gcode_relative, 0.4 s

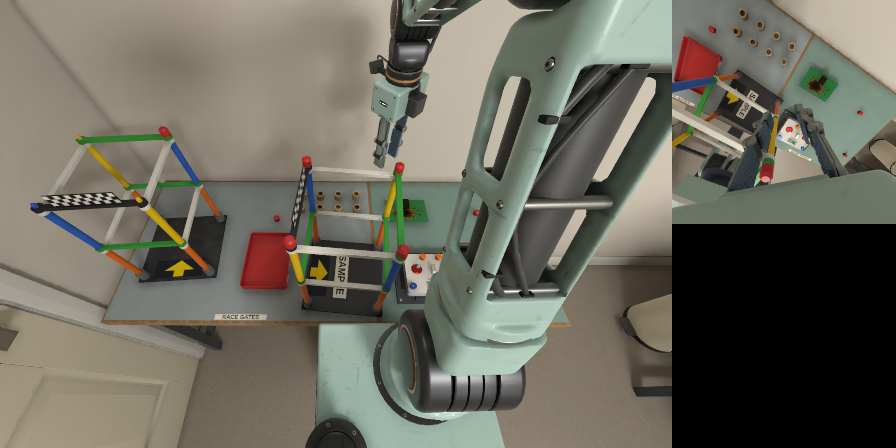R 480 12 353, 0 0 -100, 71 -71 0, 40. Base. Head 0 57. Camera -10 135 807, 54 0 -84, 0 -100 0

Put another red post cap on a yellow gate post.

G91 G1 X-20.6 Y-81.4 Z-47.0
